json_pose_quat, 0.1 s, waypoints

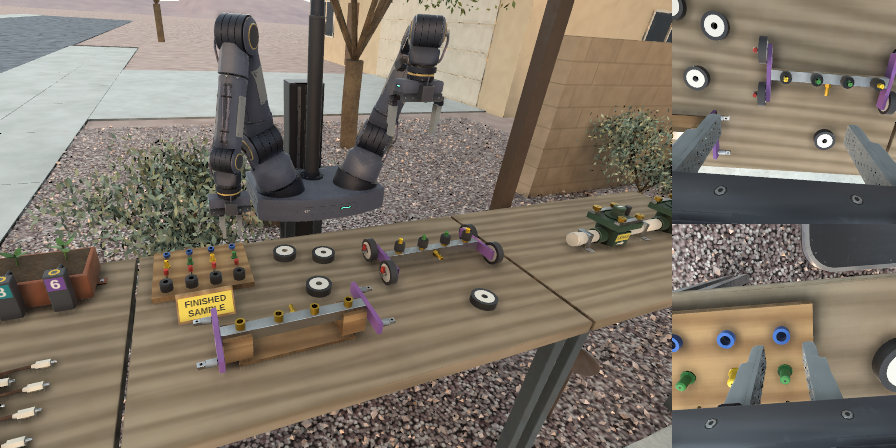R 253 -332 72, 0 0 -100, -2 100 0, 32. L 430 113 408, 0 0 -100, 0 100 0, 110. Base. Camera 1260 -419 641, -82 34 -47, 35 93 6
{"right": {"position": [0.253, -0.332, 0.072], "rotation": [0.000, -0.009, 1.000, -0.001], "gripper": 0.032}, "left": {"position": [0.430, 0.113, 0.408], "rotation": [0.001, 0.000, -1.000, 0.000], "gripper": 0.110}, "base": [0.000, 0.000, 0.000]}

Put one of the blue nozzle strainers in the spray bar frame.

{"right": {"position": [0.250, -0.335, 0.066], "rotation": [0.000, 0.001, 1.000, 0.000]}, "left": {"position": [0.429, 0.113, 0.408]}, "base": [0.001, 0.000, 0.000]}
